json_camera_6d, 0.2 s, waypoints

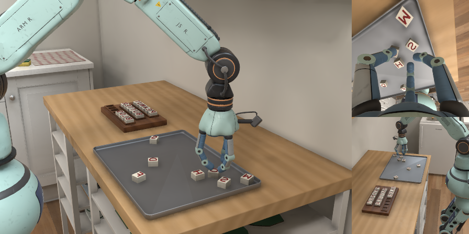R 103 118 971, 0 94 34, -49 30 -82, 32, tips 0 -41 147, 13 8 146, -13 8 146. Base. Camera 1377, -1 -94 -33
{"arm": {"position": [0.103, 0.118, 0.971], "rotation": [0.872, 0.170, -0.459, -0.490, 0.296, -0.820], "gripper": 0.032, "thumb": [0.000, -0.041, 0.147], "index": [0.013, 0.008, 0.146], "middle": [-0.013, 0.008, 0.146]}, "base": [0.000, 0.000, 0.000]}

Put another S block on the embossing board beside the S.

{"arm": {"position": [0.113, 0.134, 0.961], "rotation": [0.836, 0.182, -0.518, -0.549, 0.276, -0.789], "gripper": 0.031, "thumb": [0.000, -0.042, 0.147], "index": [0.013, 0.008, 0.146], "middle": [-0.013, 0.008, 0.146]}, "base": [-0.001, 0.000, 0.000]}
